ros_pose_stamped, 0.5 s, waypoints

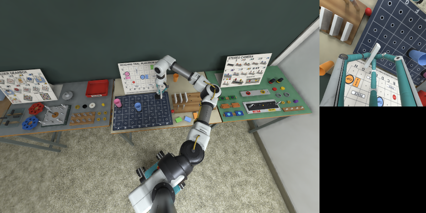R 545 -405 149, 0 0 -100, 50 86 0, 7, tips 0 -13 198, 4 7 196, -4 7 197. Base. Head -36 62. Camera 65 -49 1030, 38 -27 -89, -59 -81 0
pose: {position: {x: 0.5450, y: -0.4051, z: 0.1492}, orientation: {x: -0.261, y: -0.965, z: 0.000, w: 0.002}}
gripper: {position: 0.0067}
thumb: {thumb_x: 0.0000, thumb_y: -0.0133, thumb_z: 0.1980}
index: {index_x: 0.0039, index_y: 0.0068, index_z: 0.1965}
middle: {middle_x: -0.0042, middle_y: 0.0068, middle_z: 0.1970}
base: {forward: 0.0000, left: 0.0000, turn_left: 0.000}
head: {pan: -0.631, tilt: 1.084}

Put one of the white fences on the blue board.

pose: {position: {x: 0.6553, y: -0.2243, z: 0.1415}, orientation: {x: -0.261, y: -0.965, z: -0.001, w: 0.000}}
gripper: {position: 0.0165}
thumb: {thumb_x: 0.0000, thumb_y: 0.0083, thumb_z: 0.1900}
index: {index_x: -0.0151, index_y: -0.0082, index_z: 0.1864}
middle: {middle_x: 0.0164, middle_y: -0.0097, middle_z: 0.1855}
head: {pan: -0.628, tilt: 1.084}
